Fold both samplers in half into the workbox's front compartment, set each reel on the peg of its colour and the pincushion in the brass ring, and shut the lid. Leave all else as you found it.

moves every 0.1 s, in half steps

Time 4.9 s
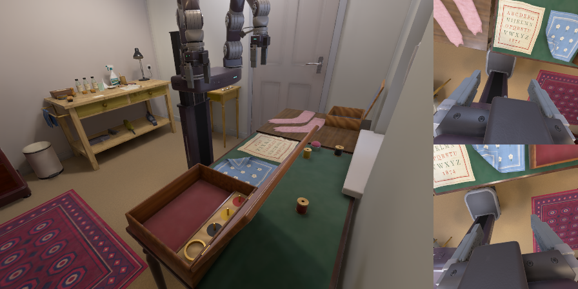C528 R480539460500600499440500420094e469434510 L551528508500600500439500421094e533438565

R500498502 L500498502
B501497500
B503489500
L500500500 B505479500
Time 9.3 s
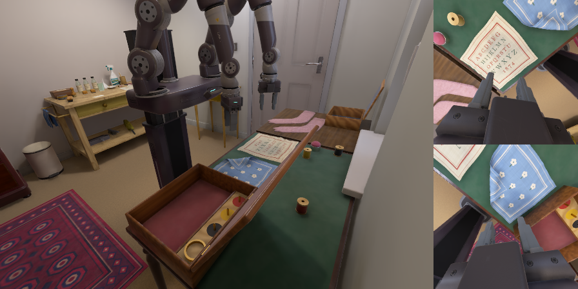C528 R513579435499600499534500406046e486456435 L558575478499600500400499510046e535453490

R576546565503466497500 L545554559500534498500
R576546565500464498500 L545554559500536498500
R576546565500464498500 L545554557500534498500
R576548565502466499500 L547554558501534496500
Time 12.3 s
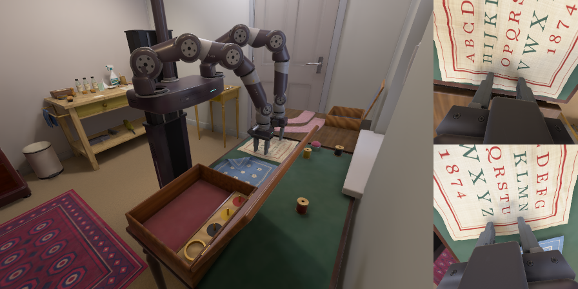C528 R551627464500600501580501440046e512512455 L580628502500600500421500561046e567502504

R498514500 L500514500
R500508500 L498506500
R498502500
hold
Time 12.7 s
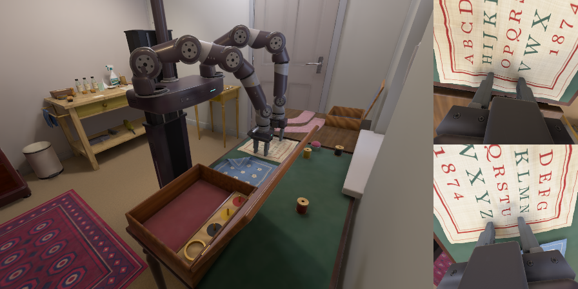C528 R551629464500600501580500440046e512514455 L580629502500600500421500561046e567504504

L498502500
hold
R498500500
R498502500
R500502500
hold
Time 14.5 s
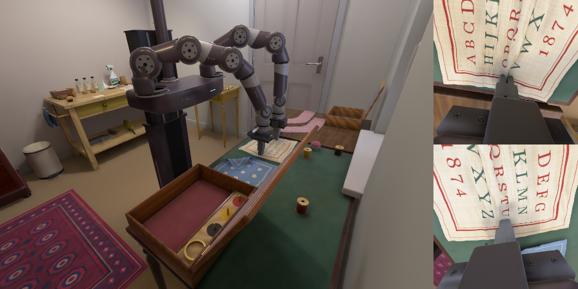C528 R551629464500600500580500440000e512515455 L580629502500600500420500561003e567504504

hold
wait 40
R498500500500500500540
R498498500500500500540
R498498500500500500540
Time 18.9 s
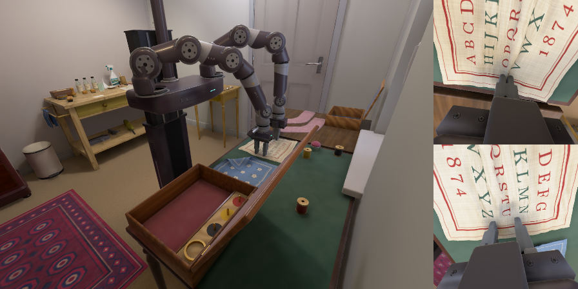C528 R551629464500600500580500440043e512515455 L580629502500600500420500561003e567504504

R500500500500500500512
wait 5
R498502500
R498504500
R498506500
hold
R498508500
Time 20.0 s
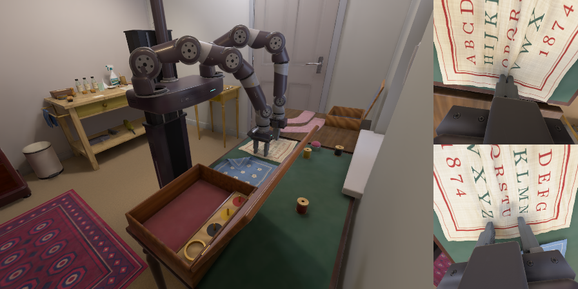C528 R551630464500600500580500440046e512515455 L580629502500600500420500561003e567504504

hold
hold
R498508500502500500490
R498508500502500500490
R496508499500500500490
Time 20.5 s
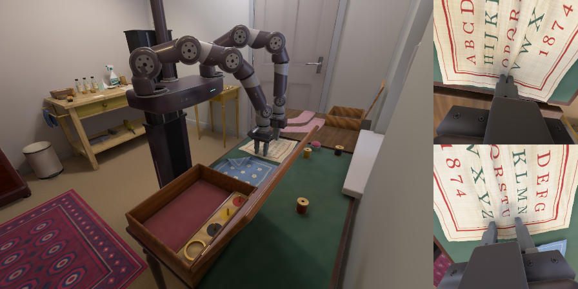C528 R551630464500600500580500440036e512515455 L580629502500600500420500561003e567504504

R496508501500500500490
R494508500500500500490
R496508499500500500490
R496508499500500502491
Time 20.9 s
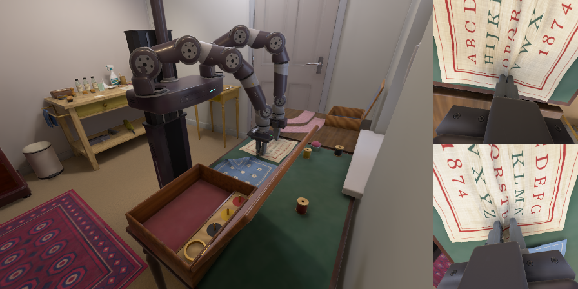C528 R551630464501600500580500440010e512515456 L580629503500600500421500561003e567504504

R496508499502500500491
R496508499502500500495
R496508499500500500495
R494508499
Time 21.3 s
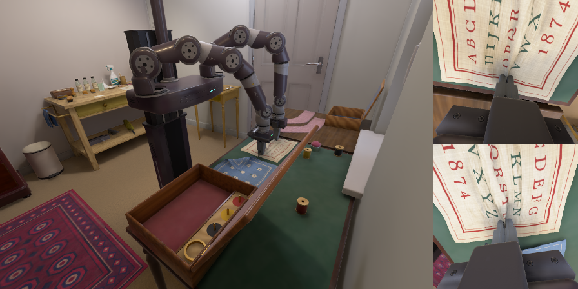C528 R551629464501600500580499440004e512515455 L580629503500600500420500561003e567504504

hold
hold
R494508499500500502490
hold
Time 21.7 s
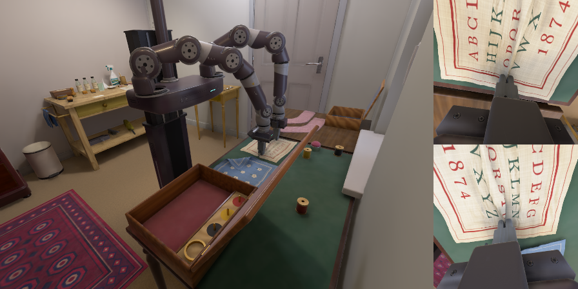C528 R551629464501600500580499440002e512515455 L580629502500600500421500561003e567504504

hold
hold
hold
R487482495 L495478495
R482456489 L490450489
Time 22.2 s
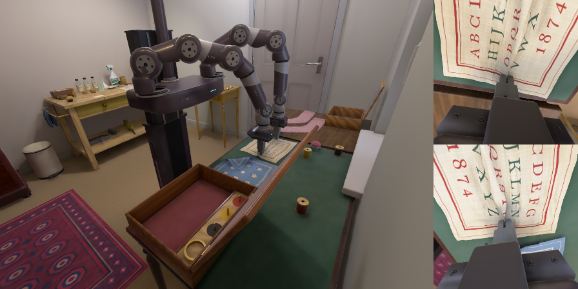C528 R550627464500600500580500440002e512513455 L580626502500600500421500561003e567502504

R481424487 L483422485
R477402484 L477402484
R476394481 L476394481
R476394481 L478394482
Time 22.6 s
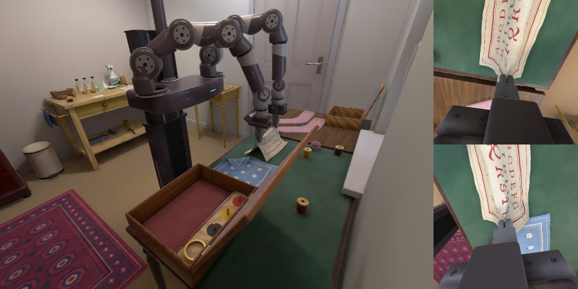C528 R546606460501600500580499440002e509493453 L575605498501600500421501561003e561483501

R474398479 L476398479
R473396477 L473398475
R463402468501500502500 L463402468
R451414458 L453412459
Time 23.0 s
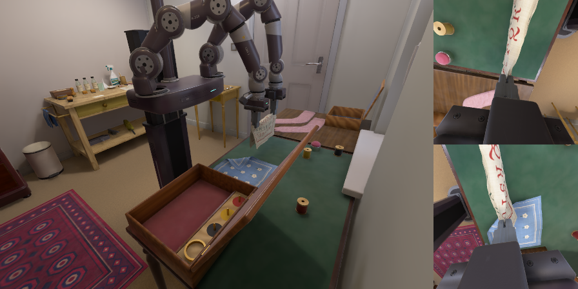C528 R539585454501600501580500440002e501473448 L569584492501600500421501561003e549463499

R441426448 L442426446
R432444441 L433444439
R426462434 L428462434
R421476430 L423476429
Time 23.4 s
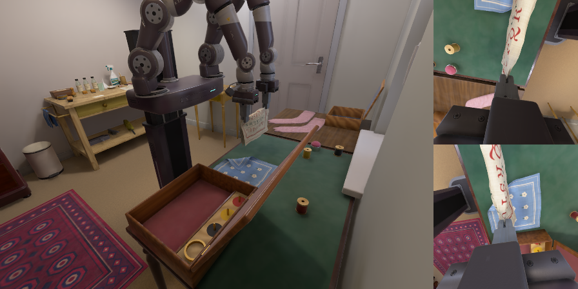C528 R525574440501600501580500440002e490459440 L554573478501600501421500561003e534452492

R419488430 L420490426
R418498427 L420498426
R419500428 L418500427
R419500428 L418500427
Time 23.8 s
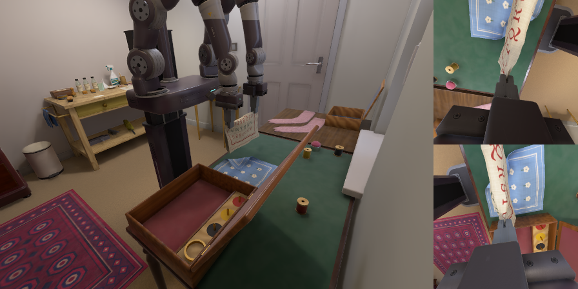C528 R508574424500600501580500440002e481453430 L538573462501600501421500561003e523451481

R417502429 L418502427
R417502429498502501500 L418502427499502504500
R419502430 L418502427
R421500430 L419502428
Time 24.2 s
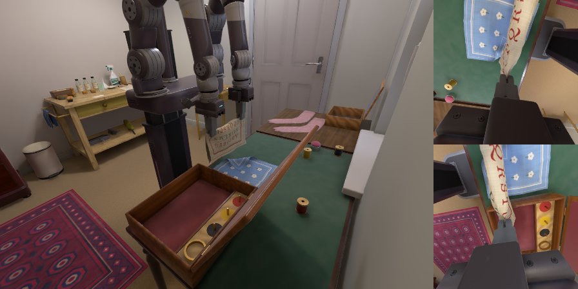C528 R493574410501600501579500439002e473451419 L522573448501600501421500561003e512452471

R419500430500500502500 L419502428498500501500
R419502428 L418502427
R419502428 L418502427
R419502430 L419502428
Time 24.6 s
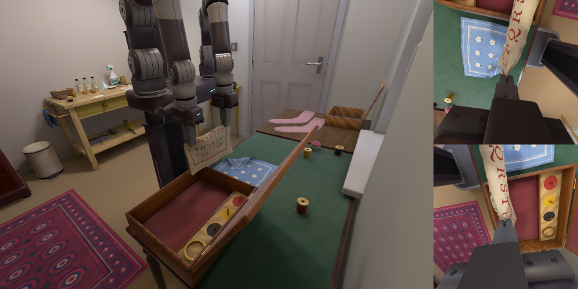C528 R476575394500600501579500439002e462451408 L505574431501600501421500561003e500455463

R419500428498500501500 L419502428
R421500428 L419502428
R421500430 L419500428
R419502430500500502500 L419502428
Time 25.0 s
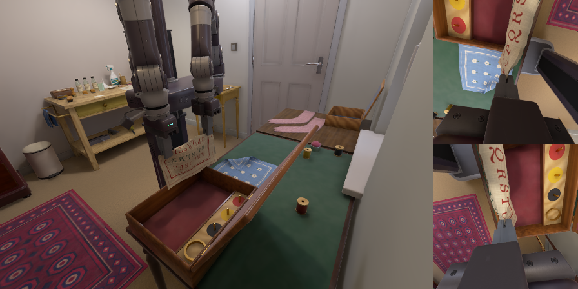C528 R456575375501600501579500439002e450452398 L486574413501600501421500561003e490461455

R421506430 L421508430
R427516432498500501500 L426518434498502501500
R445544451 L444544453
R466570471 L466572473
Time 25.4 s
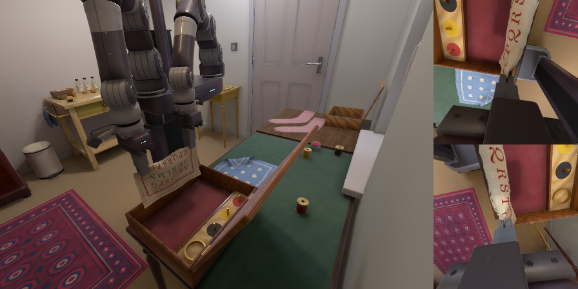C528 R442583363500600501579500438002e441458388 L472581400501600501422500562003e481472448

R487584484 L489588485
R505586489 L509588490
R525580482 L525580484
R538572473 L538572475
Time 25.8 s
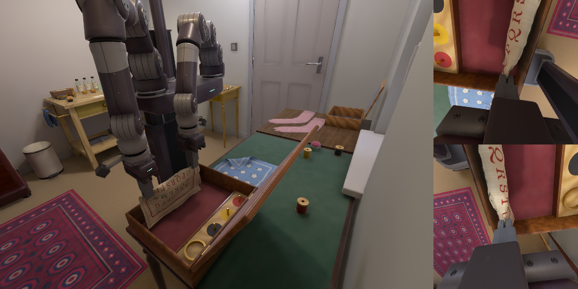C528 R445601358500600501579501439002e442474376 L475600396500600501422500562003e481488441

R545566468 L545566468
R548562465 L548564467
R546560464 L548564467
R546560466 L548562467
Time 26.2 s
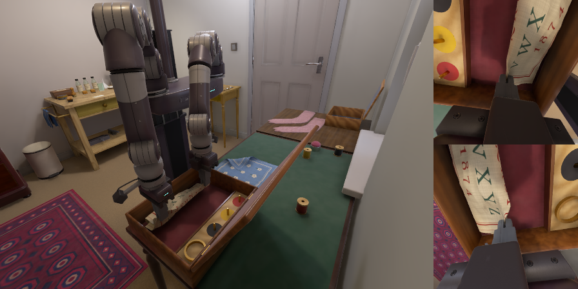C528 R455615350500600501579501439002e450489370 L485614388500600501422499562003e487504436

R540552471 L540552471
R533540477 L532542479
R525532482 L525534484
R520524487 L520526487
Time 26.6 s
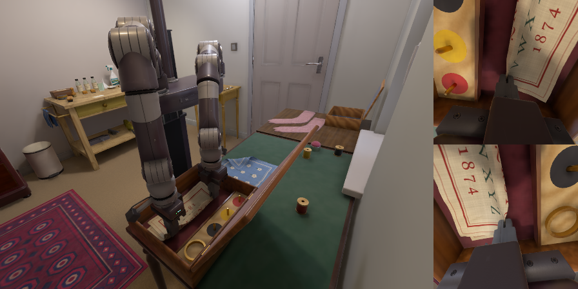C528 R462624345500600501579501439002e455500368 L492623383500600500422500562003e492519435

R510512492 L512514493
R502502499
hold
hold
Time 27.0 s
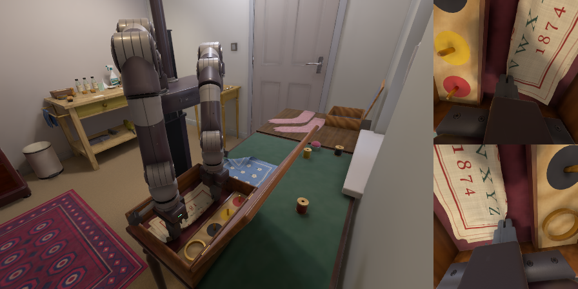C528 R463625345500600500579500439002e456502367 L493624382500600500422500562003e493522435

hold
hold
R501498504 L503500505
hold
hold
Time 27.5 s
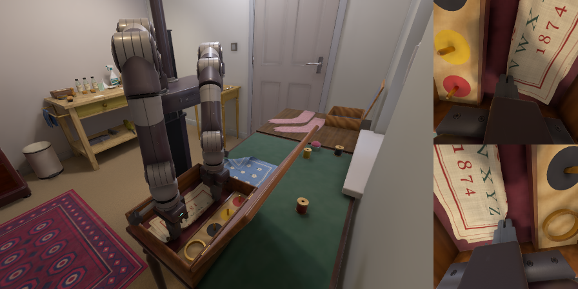C528 R463625345500600500579500439002e456502367 L493625382500600500422500562003e493522435

hold
R494478509 L491478510
R483458516 L481456518500498500500
R476442523500498500500 L471440526
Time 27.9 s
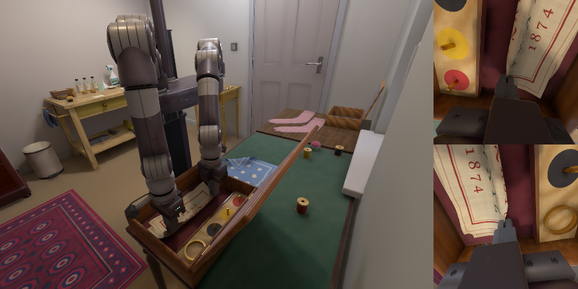C528 R461621346500600500579500439002e455497368 L491620384500600500421500561003e492516435

R470434527 L465434530500498500500
R465434532502498500500 L463434532
R460438533 L460438535
R458442535 L458440537
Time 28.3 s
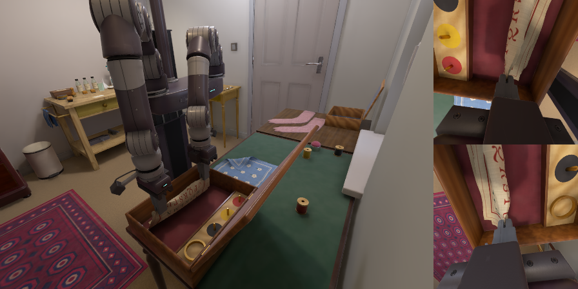C528 R454607352500600500580500440002e449483372 L483607391500600499420501561003e487498437

R456442536 L454440536502500500500
R455444538 L456442536
R458444537 L458444537
R468454529 L465456530
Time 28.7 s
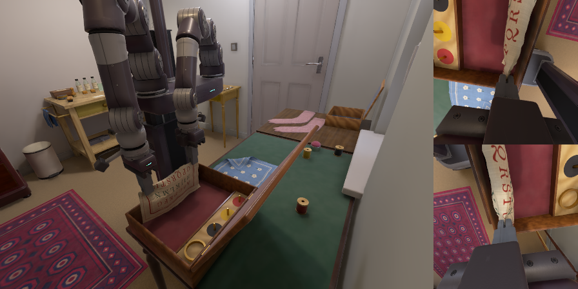C528 R443594360500600500580500440002e442471379 L473593399500600499420501561003e481484442

R476468521 L476468521
R487484511 L487484511
hold
hold
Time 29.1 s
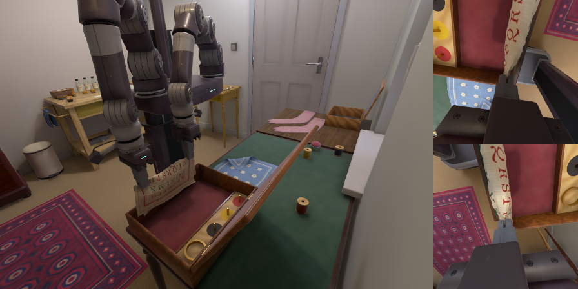C528 R441591362500600501580501440002e440467381 L470590400500600500420500561003e479480444

hold
hold
hold
hold
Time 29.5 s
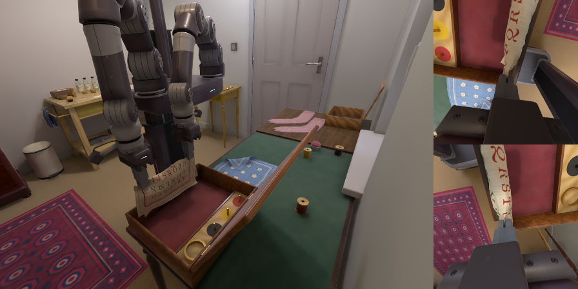C528 R441591362500600501580501440002e440467381 L470590400500600500420500561003e479480444

hold
hold
hold
hold
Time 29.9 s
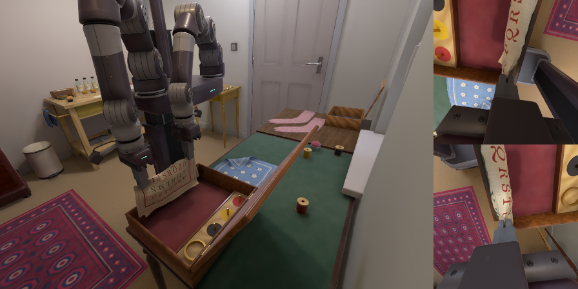C528 R441591362500600501580501440002e440467381 L470590400500600500420500561003e479480444

hold
hold
hold
R509516496 L509516496
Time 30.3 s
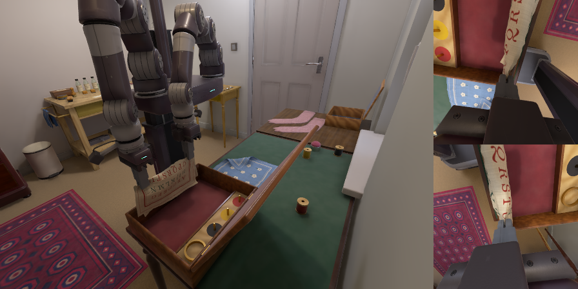C528 R441591362500600501580501440002e440467381 L470590400500600500420500561003e479480444

R519534488 L519532488
R530536479 L530534479
R536530472498500500500 L538530473
R539530471 L540532471
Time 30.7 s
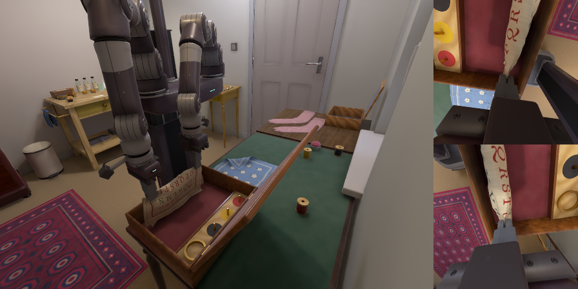C528 R448600357500600501580501440002e444474376 L477599395500600501420499561003e483488441

R540534473 L540538473
R540544471 L540546471
R539554471 L540552471
R541558469 L540558471
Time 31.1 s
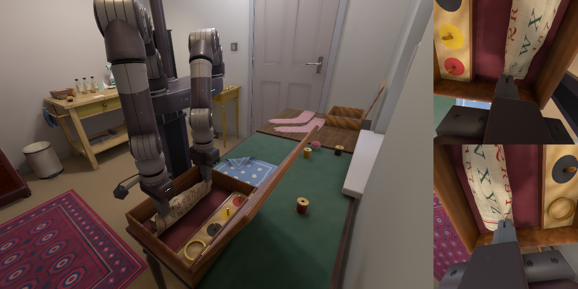C528 R457611350500600501580501440002e451485371 L487610388500600501421499561003e488501437

R541554469 L539556471
R533546475 L533548477
R525538482 L527540482
R520532487 L520532485
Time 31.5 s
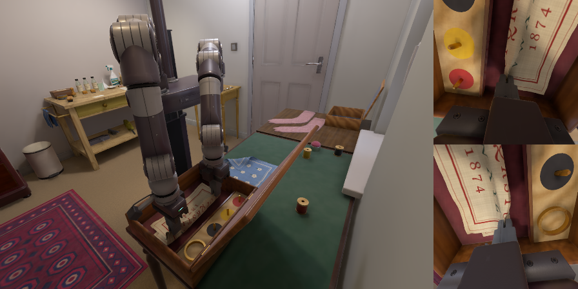C528 R464621344500600501580501440002e457497368 L494620383500600501421499561003e493516435

R515526489 L517526490
R509512496 L509514496
R502502500 L502504500
hold
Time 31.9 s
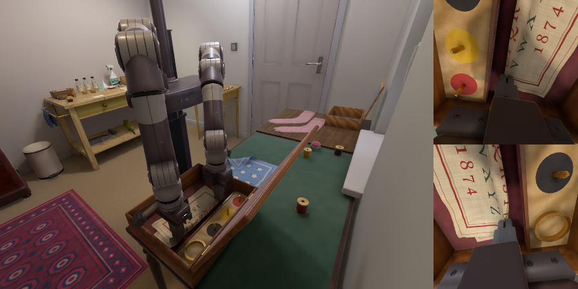C528 R466624343500600500580500440002e458502368 L495623381500600500420500561003e494523435

hold
hold
hold
R507492498
R515488491
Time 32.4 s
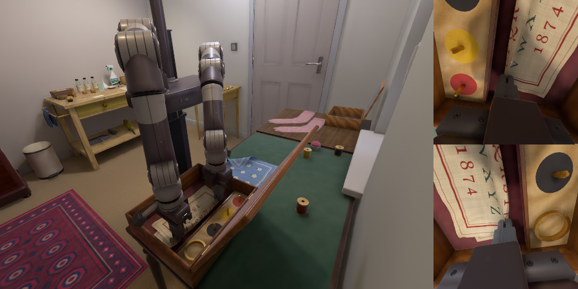C528 R466624343500600500580500440002e458502368 L495623381500600500420500561003e494523435

R517488490
R514490493
R509492496
hold
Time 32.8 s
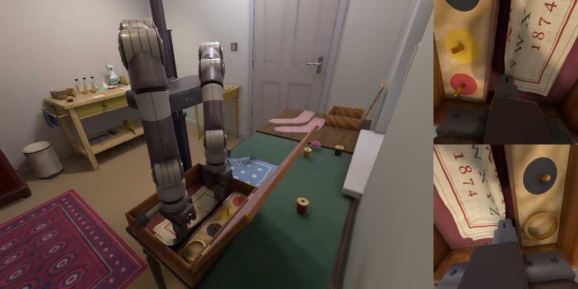C528 R469622341500600500580500440002e460501368 L495623381500600500420500561003e494523435

R500498502
hold
R500498502500500500512
hold
hold
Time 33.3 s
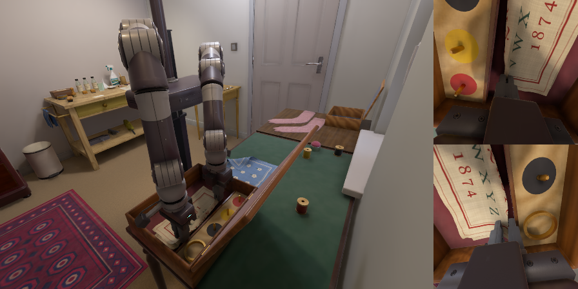C528 R469622340500600500580500440014e460501368 L495623381500600500420500561003e494523435

hold
R499494504
R494480507
R489466512
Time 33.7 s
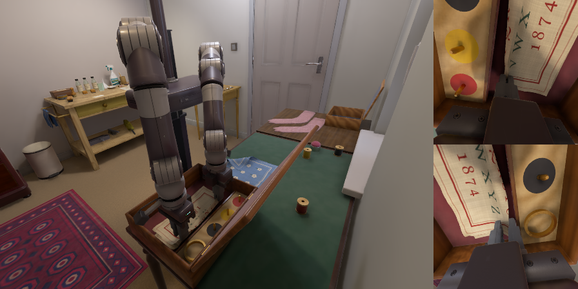C528 R469619341500600500580500440014e459499368 L495623381500600500420500561003e494523435

R475474525
R460494535
R462518534
R473532526
